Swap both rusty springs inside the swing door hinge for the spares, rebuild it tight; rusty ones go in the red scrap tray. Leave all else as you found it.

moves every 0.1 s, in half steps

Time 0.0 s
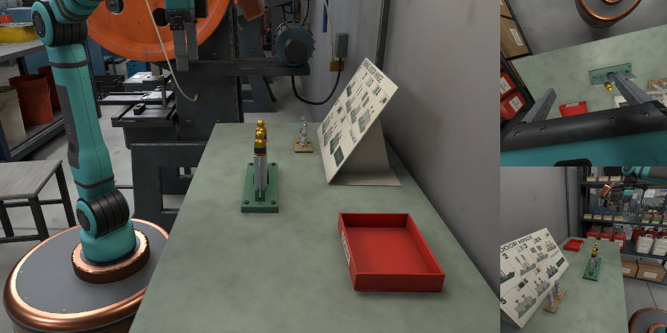C524 R468531451500600500504500600110

R498498502
E498510
E492534
E483568
E474601
E468624
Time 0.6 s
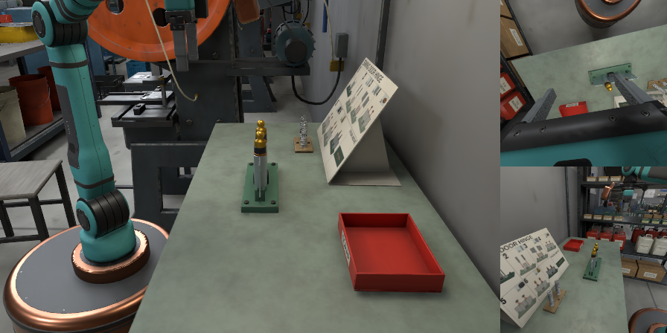C524 R468531451500600500504500600110

E467631
E470620
E477593
hold
hold
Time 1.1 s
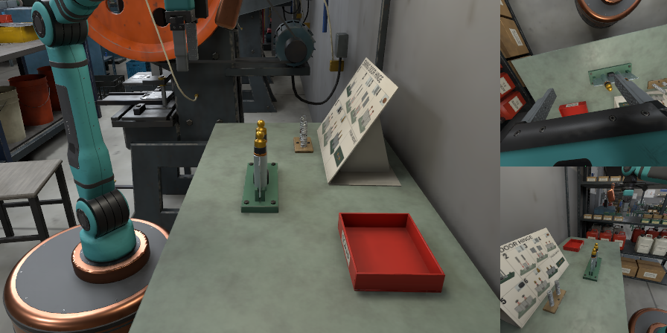C524 R468531451500600500504500600110

hold
hold
hold
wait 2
R506502508500510500460
R517510513500522500460
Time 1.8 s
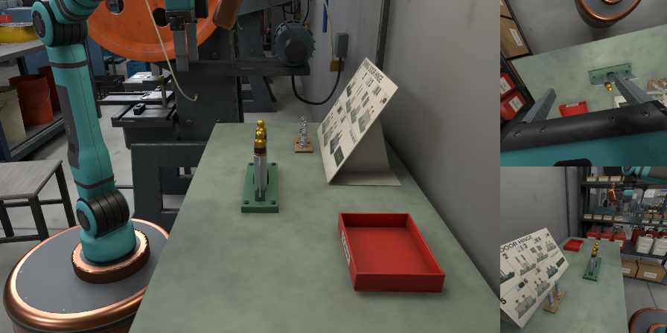C524 R468531452500600500505500600102

R531520523500544500460
R544528528500568500475
R553536535500594498500
R558538538500612498500
R560540539499624498500
